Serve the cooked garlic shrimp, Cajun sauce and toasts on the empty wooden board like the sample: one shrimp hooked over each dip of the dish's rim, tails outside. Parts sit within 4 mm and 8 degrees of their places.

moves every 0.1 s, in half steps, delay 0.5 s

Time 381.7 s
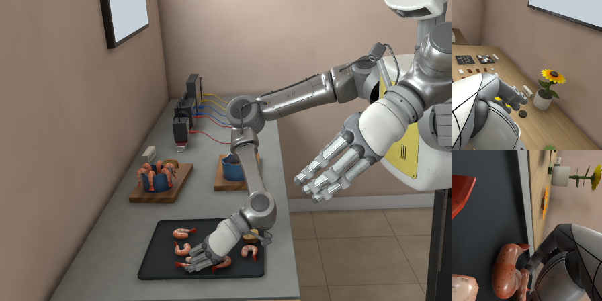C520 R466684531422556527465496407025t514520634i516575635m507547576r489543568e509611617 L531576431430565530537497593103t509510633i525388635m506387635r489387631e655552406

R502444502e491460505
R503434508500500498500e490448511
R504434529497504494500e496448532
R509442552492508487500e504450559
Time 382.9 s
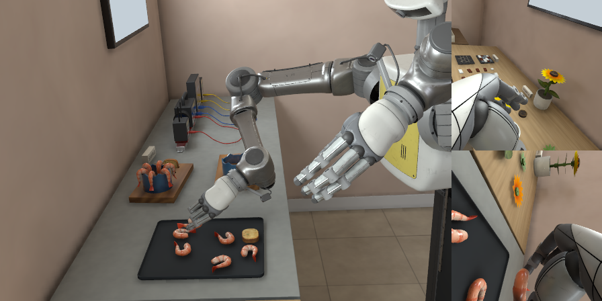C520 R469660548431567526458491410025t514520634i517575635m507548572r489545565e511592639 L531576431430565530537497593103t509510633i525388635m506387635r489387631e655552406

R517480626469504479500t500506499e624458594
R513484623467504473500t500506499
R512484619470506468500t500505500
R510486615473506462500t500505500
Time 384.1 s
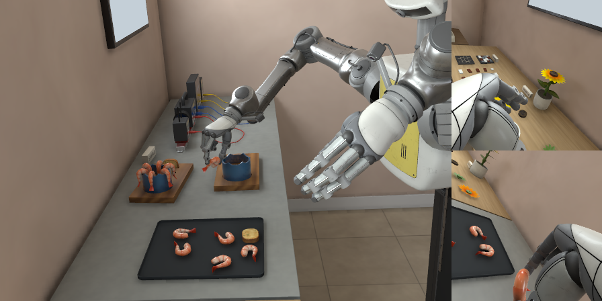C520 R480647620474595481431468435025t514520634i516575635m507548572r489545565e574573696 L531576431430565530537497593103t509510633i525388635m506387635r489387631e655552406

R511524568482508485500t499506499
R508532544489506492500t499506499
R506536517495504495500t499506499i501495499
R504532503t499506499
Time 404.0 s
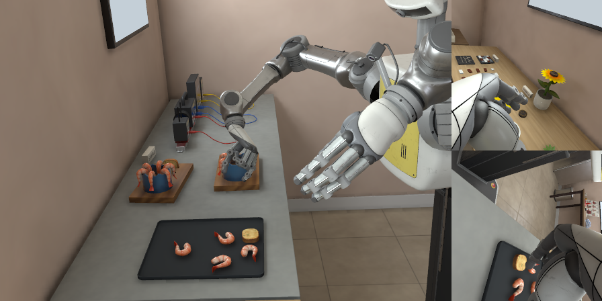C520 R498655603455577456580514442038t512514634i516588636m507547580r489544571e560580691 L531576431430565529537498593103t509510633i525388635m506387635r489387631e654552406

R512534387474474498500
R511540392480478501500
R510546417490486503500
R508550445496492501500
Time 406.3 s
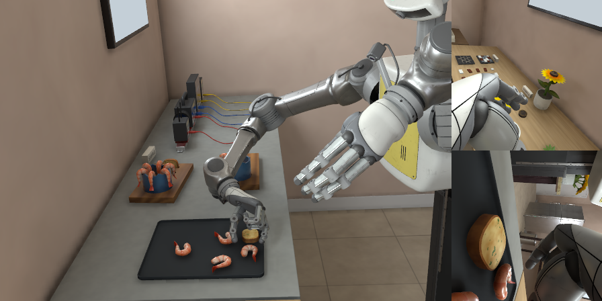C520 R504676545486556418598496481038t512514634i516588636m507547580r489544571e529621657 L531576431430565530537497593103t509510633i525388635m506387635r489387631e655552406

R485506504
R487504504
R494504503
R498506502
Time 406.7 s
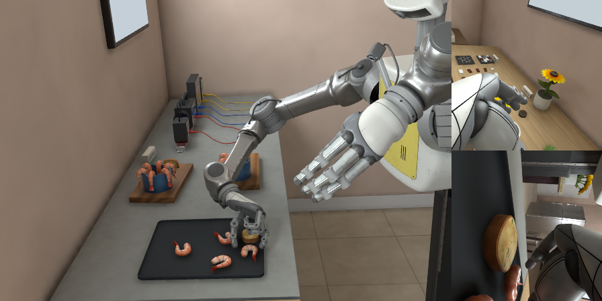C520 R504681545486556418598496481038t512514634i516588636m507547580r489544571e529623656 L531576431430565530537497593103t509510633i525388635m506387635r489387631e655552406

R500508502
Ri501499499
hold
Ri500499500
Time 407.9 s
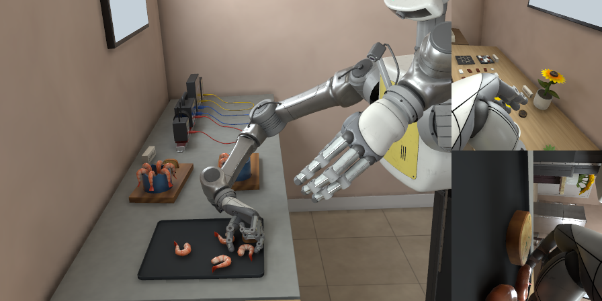C520 R501684545486556418598496481034t513516634i516584635m507547580r489544571e529625654 L531576431430565530537497593103t509510633i525388635m506387635r489387631e655552406

Rt501504500i500496500
Rt501504500i500499500
Rt500502500i500498500
Rt500504499i500496499m500500497r500500498
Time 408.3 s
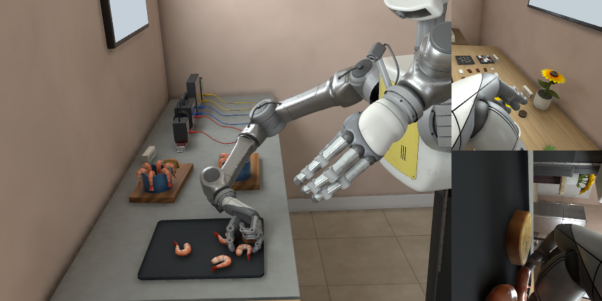C520 R501684545486556418598496481029t513518634i516579635m507547580r489544571e529625654 L531576431430565530537497593103t509510633i525388635m506387635r489387631e655552406

Rt500504499i500495499r500500497
Rt500505499i500494499m500500496r500500497
Rt500505500m500500497r500500497
Rt500505500m500500497r500500497
Rt500505500m500500497r500501497
R502492502t500505499
R502482502e494486499
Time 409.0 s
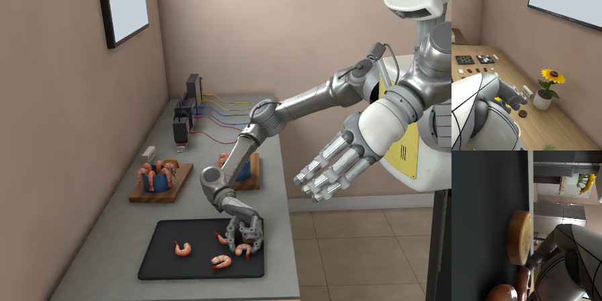C520 R501684545486556418598496481025t514521634i516577635m507547578r489544569e529625654 L531576431430565530537497593103t509510633i525388635m506387635r489387631e655552406

R502470500
R502460500
R502446502t500505500
R501434510502496498500t499505500
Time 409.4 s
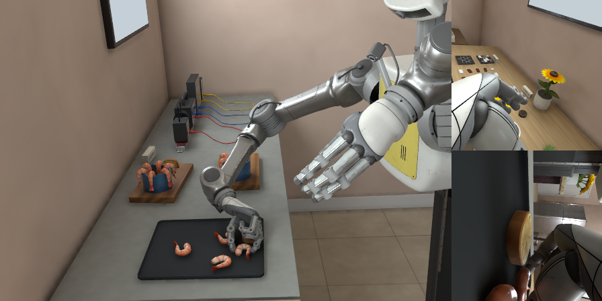C520 R501684545486556418598496481025t514521634i516576635m507548574r489544566e529625654 L531576431430565530537497593103t509510633i525388635m506387635r489387631e655552406

R500434528508488499500t499505500
R497444548516480498500t499505499
R497452568526472504500t499505499
R496458584531466508500t499505499
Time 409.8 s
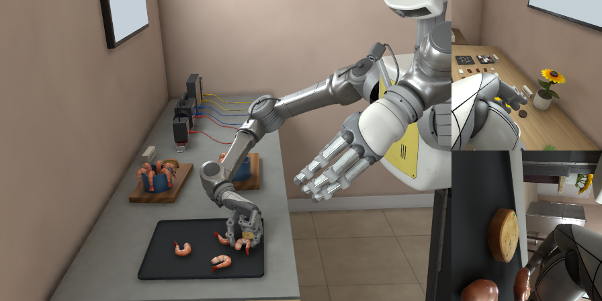C520 R501679545486556418598497480024t514521634i516576635m507547573r489545565e528621655 L531576431430565530537497593103t509510633i525388635m506387635r489387631e655552406

R498464589536466515500t499505499
R500472585538468519500t499505499
R501474581539470524500t499504499i501496499
R501478581541472526500t499504499e495422503
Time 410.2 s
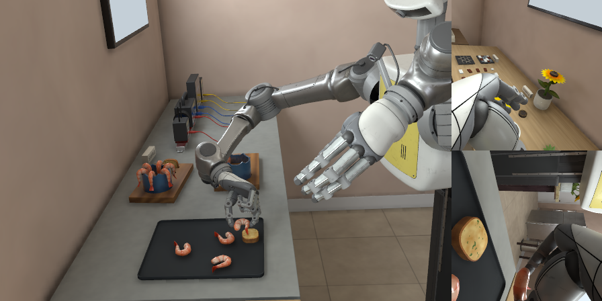C520 R501665551492561421599497488024t514521634i516576635m507547573r489545565e525610658 L531576431430565530537497593103t509510633i525388635m506387635r489387631e655552406

R503480579541476528500t499505499
R503480577541476528500t499505500
R503482579543478526500t499505500
R503484579543478526500t499505500
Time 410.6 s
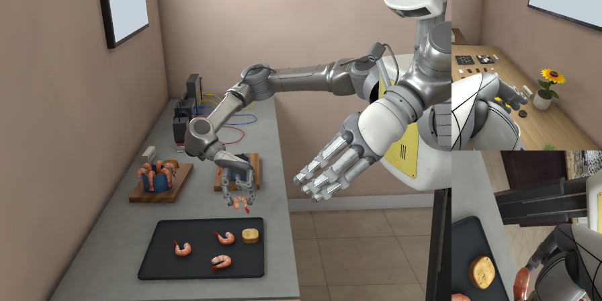C520 R501658570501579438599508512024t514521634i516576635m507547573r489545565e523593660 L531576431430565530537497593103t509510633i525388635m506387635r489387631e655552406

R505486583543478524500t499505499
R504486587545478522500t499505499
R504486591546476518500t499505499
R503486597546474514500t499505499e508468501
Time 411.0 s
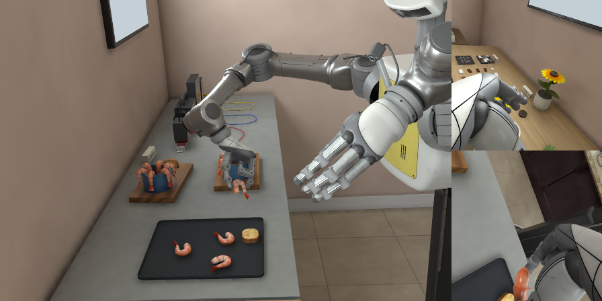C520 R501654588493593463592521534024t514521634i516576635m507547573r489545565e524578662 L531576431430565530537497593103t509510633i525388635m506387635r489387631e655552406

R502486603545470508500t499505499e511472506
R501488607544468502500t499504499e513480508
R501490611542464500500t499504499
R500490615539460497500t499505499
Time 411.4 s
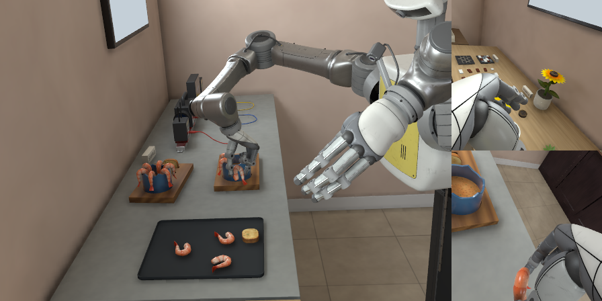C520 R501651607479597491580523556024t514521634i516576635m507547573r489545565e527568664 L531576431430565530537497593103t509510633i525388635m506387635r489387631e655552406

R502492619533458498500t499505499
R504494620526456500500t498505500
R506498618522454505500t498505500
R505504610516456512500t498505500
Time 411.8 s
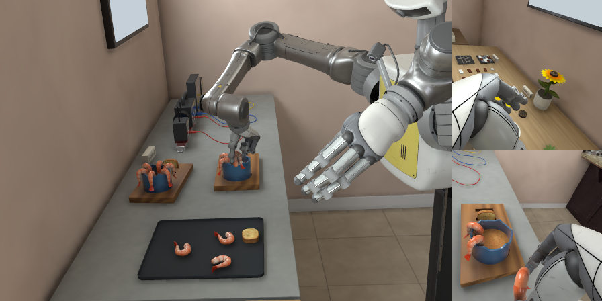C520 R500648630471594516564507577024t514521634i516576635m507547573r489545565e531562667 L531576431430565530537497593103t509510633i525388635m506387635r489387631e655552406

R506508590510464516500t498505499
R507512566506474513500t498505499e564498531
R504520543505484511500t498505499e534502517
R502528527503490508500t498505499
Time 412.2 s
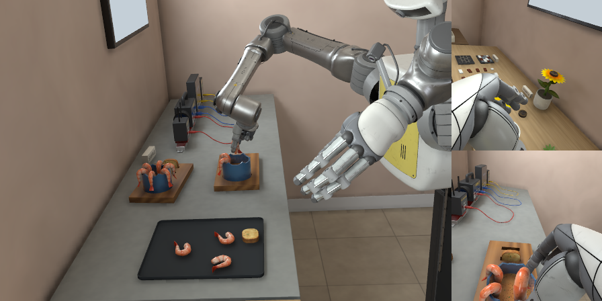C520 R500647655465590527537487592024t514521634i516576635m507547573r489545565e543559677 L531576431430565530537497593103t509510633i525388635m506387635r489387631e655552406

R502532512501494504500t498505499
R503530505502498502500t498505499
R502518500t498505499
Rt498505499
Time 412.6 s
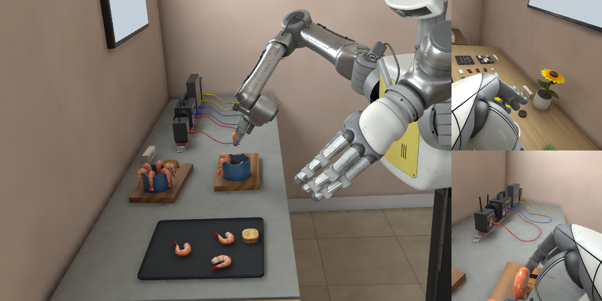C520 R500648674450584523513481597024t514521634i516576635m507547573r489545565e562557688 L531576431430565530537498593103t509510633i525388635m506387635r489387631e655552406

Rt498505499
Rt498505499
Rt498505499
Rt498505499
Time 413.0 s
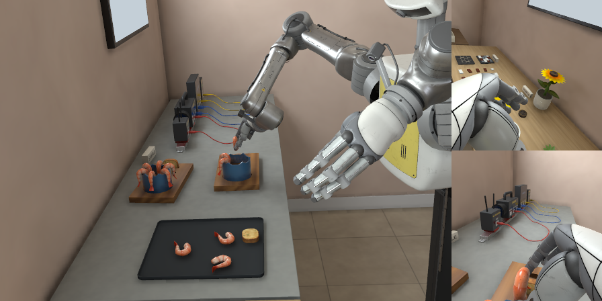C520 R500655678445581521509480598024t514521634i516576635m507547573r489545565e562560689 L530576431430565530537497593103t509510633i525388635m506387635r489387631e654552406

Rt498505499
Rt498505499
Rt498505499
Rt498505499
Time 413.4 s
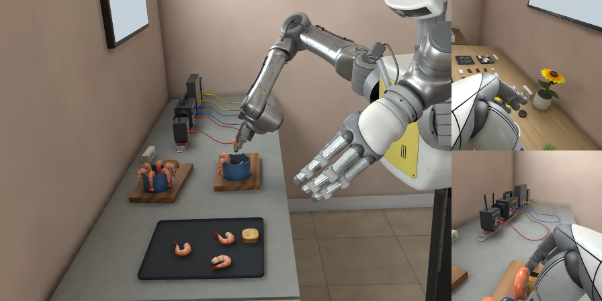C520 R500656678446581521509480598024t514521634i516576635m507547573r489545565e561560688 L531576431430565530537497593103t509510633i525388635m506387635r489387631e655552406

Rt498505499
Rt498505499
R502508500498500502500t498505499
R504528501496500501500t498505499
R504538503496500501500t498505499
R502536500t498505500
R502530500t498505500
R502524500t498505499
R502516500t499505499
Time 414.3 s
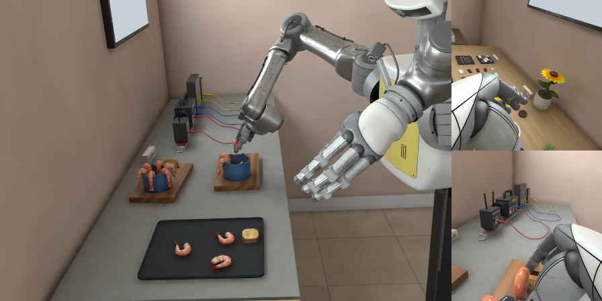C520 R500657678445581520509481598024t514521634i516576635m507547573r489545565e561561688 L531576431430565530537497593103t509510633i525388635m506387635r489387631e654552406

R502512498t499505499
R504508501t499502500i500498500
Rt500500501i500499500
R502500500t500499500i500501500
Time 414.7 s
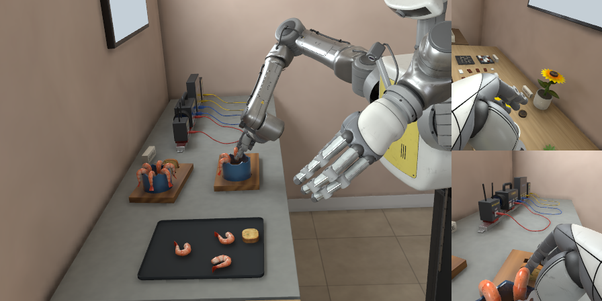C520 R500665678445581519509483598024t514521634i516576635m507547573r489545565e556564687 L530576431430565530537497593103t509510633i525388635m506387635r489387631e654552406

Rt500498500
Ri500501500
Rt500498500i500501500
Rt499495500i500505500
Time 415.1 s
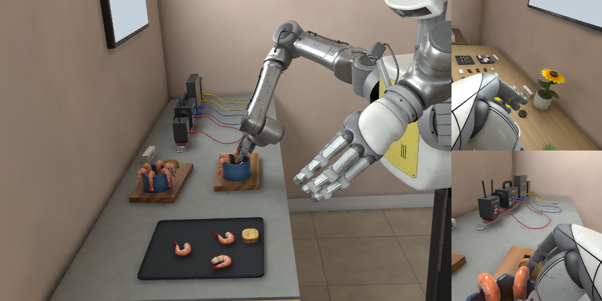C520 R500668678445581519509483598024t514522634i516576635m507547573r489545565e554566686 L531576431430565530537497593103t509510633i525388635m506387635r489387631e655552406

Rt499494500i500508500m500500503r500499503
Rm500500505r500499505
Ri500505500m500500506r500499505
hold
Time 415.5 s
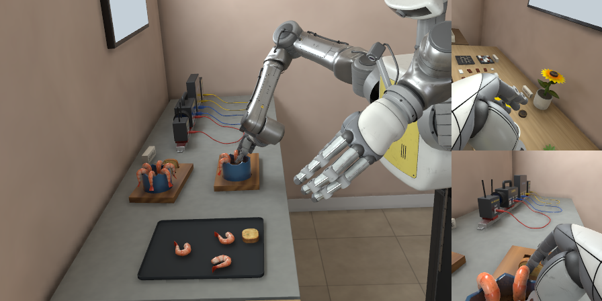C520 R500668678445581519509483598027t514520634i516578635m507547573r489545565e554566686 L531576431430565530537497593103t509510633i525388635m506387635r489387631e654552406

Rr500500502
hold
Rt500501500m500500501
hold
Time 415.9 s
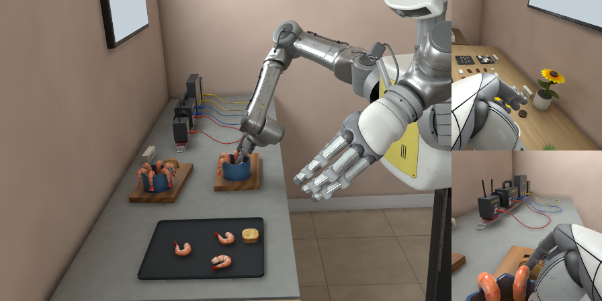C520 R500668678445581519509483598036t513514634i516585635m507547577r489544568e554566686 L531576431430565530537497593103t509510633i525388635m506387635r489387631e655552406

hold
R502492498
R502482498
R502470498
R502462498
R501452496e525474508
R502446488t500497500i500503501e524472505
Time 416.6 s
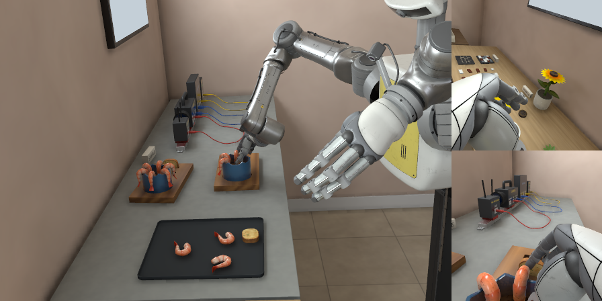C520 R500668678445581519509483598036t513515634i516587635m507547580r489544571e554566686 L531576431430565530537497593103t509510633i525388635m506387635r489387631e655552406

R504454468498500502500t499494500i500506501
R505466446496500501500t499492500i500508500
R505478418496498501500
R508488396496498501500
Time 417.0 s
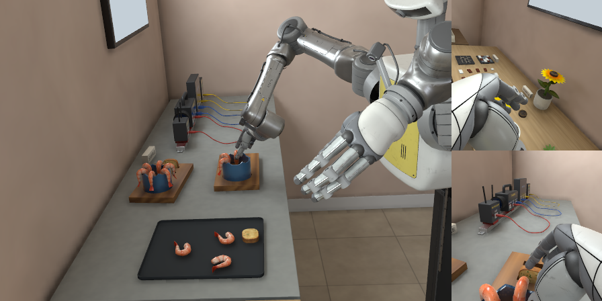C520 R500661678445581519509483598036t513515634i516587635m507547580r489544571e558563688 L531576431430565530537497593103t509510633i525388635m506387635r489387631e655552406

R508494386494498501500e409508445
R508500382492498501500e401514430
R510504380492498501500
R513508379492498499500e398520405
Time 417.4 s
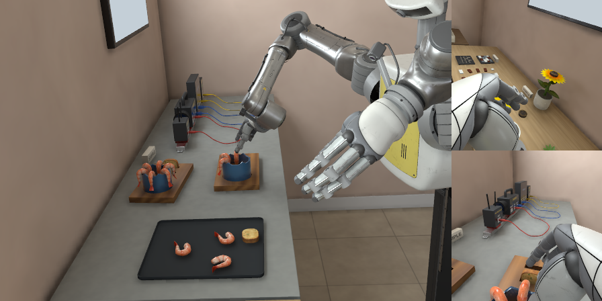C520 R501652669444581517509485598046t512509634i516594636m507547580r489544571e560559688 L531576431430565529537498593103t509510633i525388635m506387635r489387631e654552406

R510510380492498501500e394500374
R509512380494498501500e399488351
R510514380494498503500e415490343
R510516380494498503500e432492335
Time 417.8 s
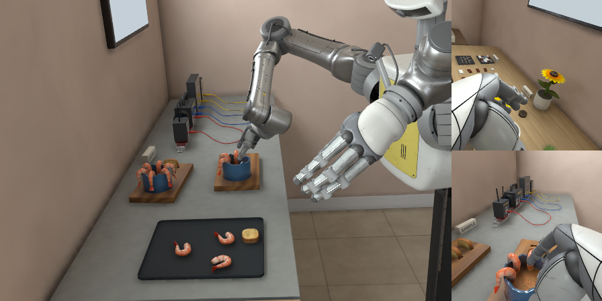C520 R502651643443581513508490599049t511507634i516596635m507547580r489544571e542561676 L530576431430565529537497593103t509510633i525388635m506387635r489387631e654552406

R510518382494500503500e449502344
R512522385493500505500e464508350
R512526385493498505500e479522362
R510530386493498505500e490524371
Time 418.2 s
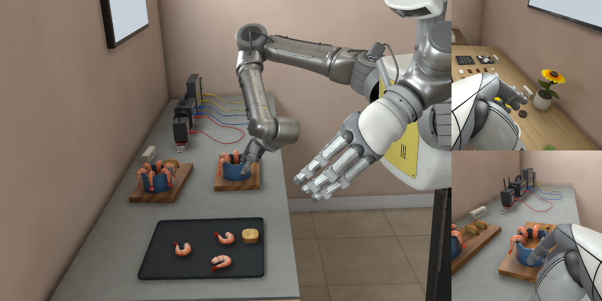C520 R504653617442581508506494600049t511507634i516596635m507547580r489544571e519562651 L531576431430565529537498593103t509510633i525388635m506387635r489387631e654552406

R511536394493498505500e499526379
R509542406495498503500e504538398
R508550430496498501500e503550432
R506554458496498501500e502550458
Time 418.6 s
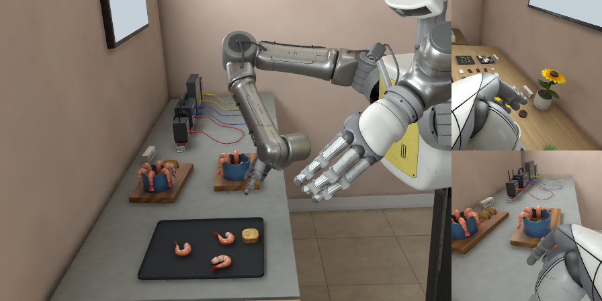C520 R506658591439579505506498600049t511507634i516596635m507547580r489544571e507563616 L531576431430565529537497593103t509510633i525388635m506387635r489387631e655551406

R502548482
R503536496
R502518500
hold
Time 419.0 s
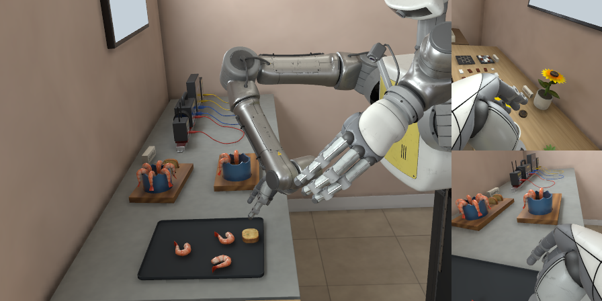C520 R507665570436577503506501600049t511507634i516596635m507547580r489544571e506570590 L531576431430565530537497593103t509510633i525388635m506387635r489387631e655552406

R502498502
hold
hold
hold
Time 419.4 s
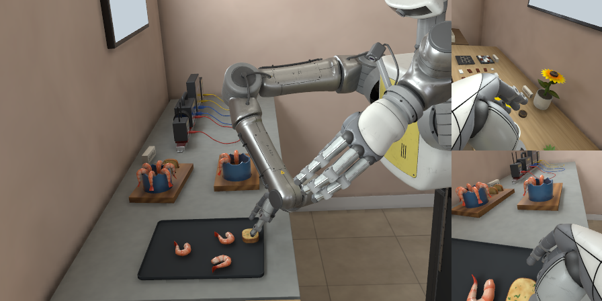C520 R508676564436576501505503600049t511507634i516596635m507547580r489544571e507579583 L531576431430565530537497593103t509510633i525388635m506387635r489387631e655551406

hold
R501500504
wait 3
R502512502
R502524500
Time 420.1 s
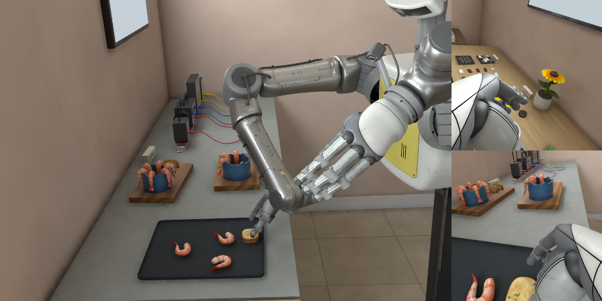C520 R508676564436577501505503600049t511507634i516596635m507547580r489544571e507580583 L531576431430565530537497593103t509510633i525388635m506387635r489387631e655551406

R502524500498500500500
R502520502
R501514504
R502510502
hold
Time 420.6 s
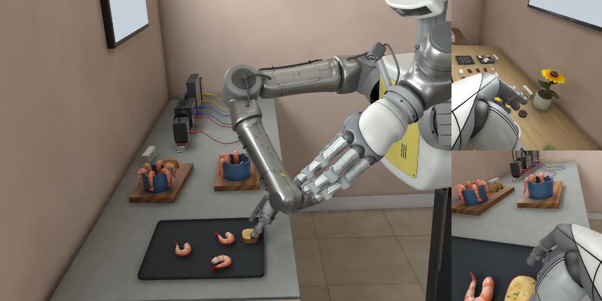C520 R508677564436577501505503600049t511507634i516596635m507547580r489544571e507581583 L531576431430565530537497593103t509510633i525388635m506387635r489387631e655551406

hold
Ri500498500
Rt500503500i500495500
Ri500495500
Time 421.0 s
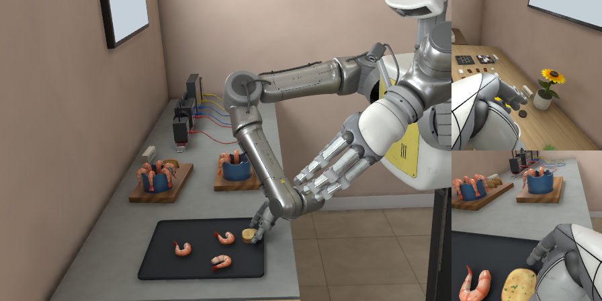C520 R508682564436577500505504600049t511507634i516596635m507547580r489544571e507584582 L531576431430565530537497593103t509510633i525388635m506387635r489387631e655551406

R502500502i500495500
Rt500503500i500495500
Ri500495500
Ri500495500
Rt500502500i500495500
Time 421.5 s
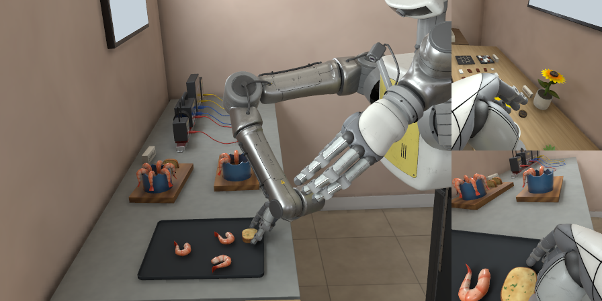C520 R508683564436577500505504600046t512508634i516592635m507547580r489544571e507585582 L531576431430565530537497593103t509510633i525388635m506387635r489387631e655551406

Ri500495500
Rt500498500i500499500
Rt500503500i501496500m500500499r500500499
Rt500505500i501495500m500500496r500500497
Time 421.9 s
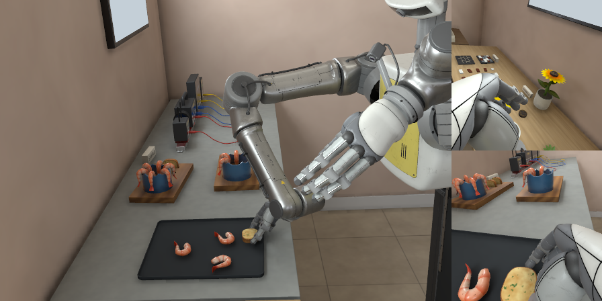C520 R508683564436577500505504600040t512511634i516587635m507547580r489544571e507585582 L531576431430565530537497593103t509510633i525388635m506387635r489387631e655551406

Ri500494499
Rt500506499i500494499m500500497r500500497
Rt500506499i500494499m500500497r500500497
Rt500506500m500500497r500500497
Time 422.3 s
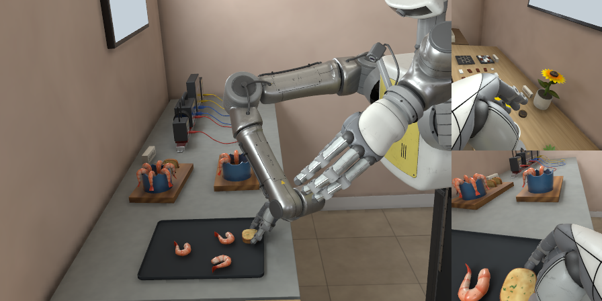C520 R508683564436577500505504600040t512510634i516584635m507547580r489544571e507585582 L531576431430565530537497593103t509510633i525388635m506387635r489387631e655551406

Rt500506500m500500497r500500497
R502496502t500506500m500500497r500501497
R502490502t500507500i500493500m500500497
R502482502
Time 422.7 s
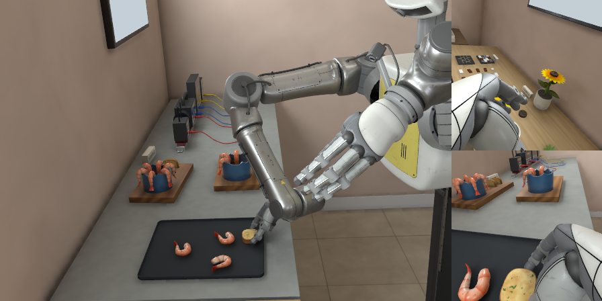C520 R508683564436577500505504600037t512511634i516582635m507547576r489544568e507585582 L531576431430565530537497593103t509510633i525388635m506387635r489387631e655551406

R502470502
R502456502
R499434504
R501418506500504500500t500507500i501494499r500501499
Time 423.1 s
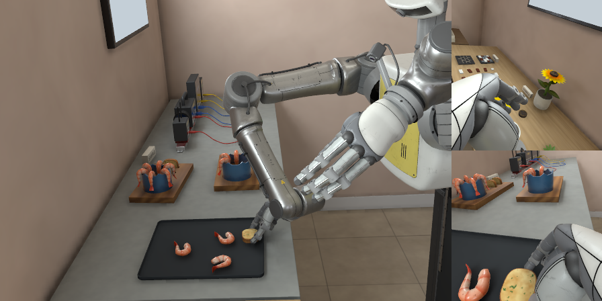C520 R508683564436577500505504600037t512511634i516582635m507548573r489544564e507585582 L531576431430565530537497593103t509510633i525388635m506387635r489387631e655551406

R500418514501514496500t500507500
R499428524501524492500t499506500e506430529
R495440536499534490500t500507499e507430537
R496450542496544485500t500507499e504452557
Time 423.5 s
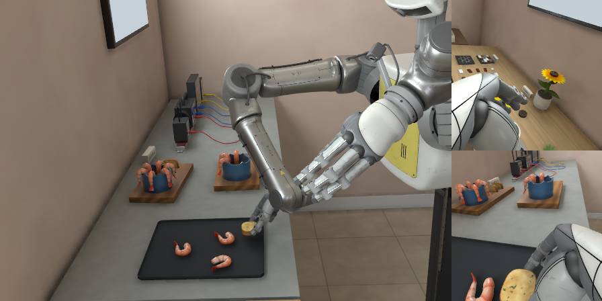C520 R508676564436577500505504600037t512512634i516581636m507547571r489545563e506580584 L531576431430565530537497593103t509510633i525388635m506387635r489387631e655551406

R495462550494550483500t500507499
R493470553494552485500t500506500
R492476555492552485500t499506500
R492480555492552485500t499506500
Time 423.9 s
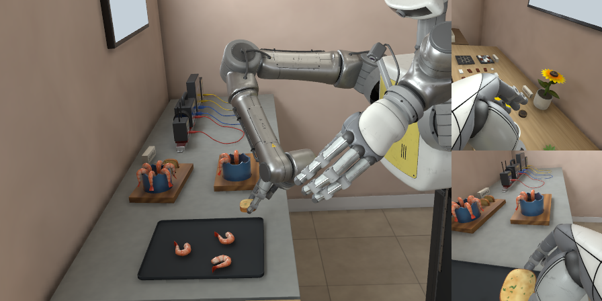C520 R508658568440579508517503598037t512511634i516581636m507547571r489546562e507565590 L531576431430565530537497593103t509510633i525388635m506387635r489387631e655552406

R494482556490552486500t499507500
R494484556488552488500t499507500
R494488558487552490500t499507500
R494488558487550492500t499507499
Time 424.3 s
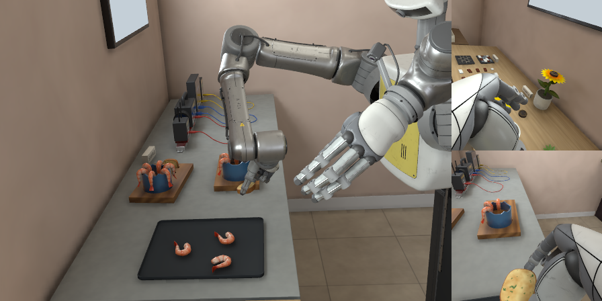C520 R507650579455586524552503585037t512512634i516581636m507547571r489546562e508557605 L531576431430565530537497593103t509510633i525388635m506387635r489387631e655552406

R494488558485550492500t499507499
R494490560485552494500t499506499
R496492560484552496500t499506500
R496492560482552498500t499506500e546502579
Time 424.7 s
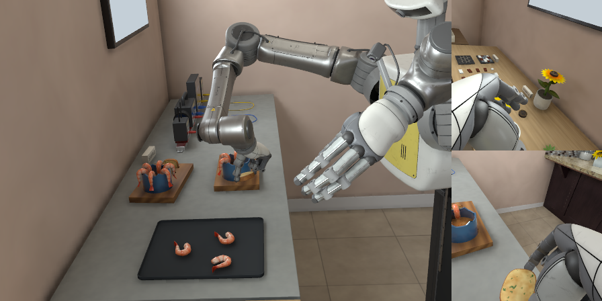C520 R506647591476592530582503557037t512512634i516581636m507547571r489546562e510558626 L531576431430565530537497593103t509510633i525388635m506387635r489387631e655552406

R498494560482552498500t499507500
R498494558482550500500t499507500e556516580
R498494558484550502500t499507500
R498494560483552504500t499507500
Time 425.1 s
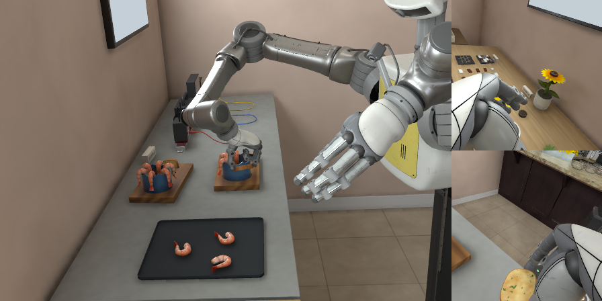C520 R505645602491596527596502526037t512512634i516581636m507547571r489546562e517559646 L531576431430565530537497593103t509510633i525388635m506387635r489387631e655552406

R498496560483552506500t499507499
R500496561485552508500t499507499
R500496559484550510500t499506499
R500496557484550510500t499506500
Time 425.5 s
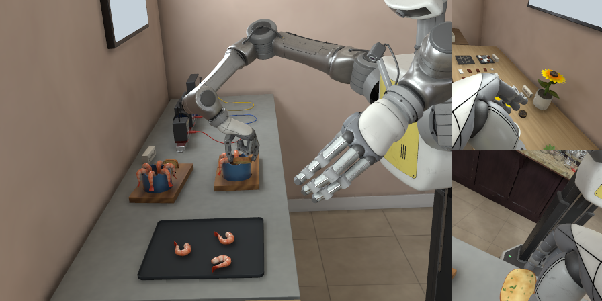C520 R505644614501599515599501487037t512511634i516581636m507547571r489546562e529561664 L531576431430565530537497593103t509510633i525388635m506387635r489387631e655552406

R502498557486552510500t499506500
R502500557488552512500t499507500
R503500555490552515500t499507500
R503498555492552515500t499507500
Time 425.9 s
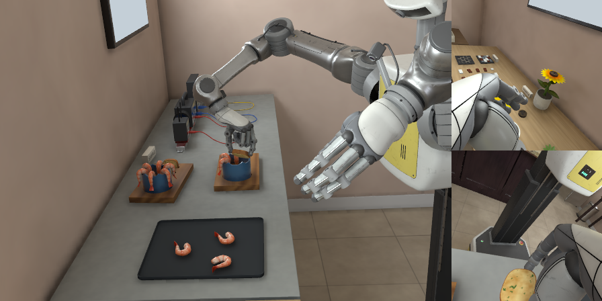C520 R504643628499600501583501445037t512512634i516581636m507547571r489546562e544562679 L531576431430565530537497593103t509510633i525388635m506387635r489387631e655552406

R503498555492550517500t499507500
R503500553494550517500t499507499
R503502553496552518500t499507499
R503502553496552518500t498506499
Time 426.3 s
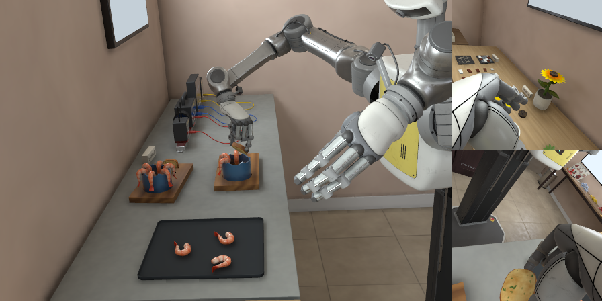C520 R503643640490599493556500417037t512511634i516581636m507547571r489546562e562562689 L531576431430565530537497593103t509510633i525388635m506387635r489387631e655552406

R503502551497550520500t498506500i501493499
R501502549501550520500t498506500
R501504549503552519500t498507500
R501504549503552519500t499507499i501494499e557496500
